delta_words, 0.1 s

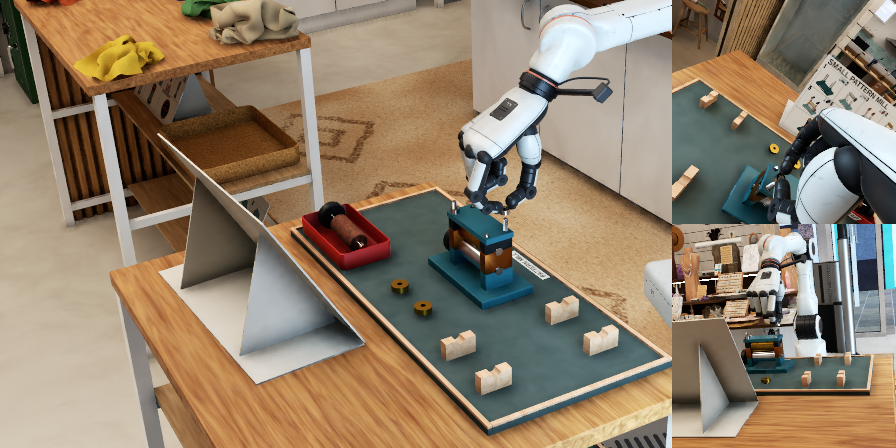R 204 833 1610, -1 100 -2, -90 -2 -43, 0, tips 25 50 155, 26 80 157, 9 63 92, -14 60 82, -31 59 74. Camera 994, -4 46 89, 100 8 0

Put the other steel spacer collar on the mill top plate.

R right 3 down 4 away 3 tipaway 1 tipright 1 open 1t500504498i501496498m500499500r500499500l501500500
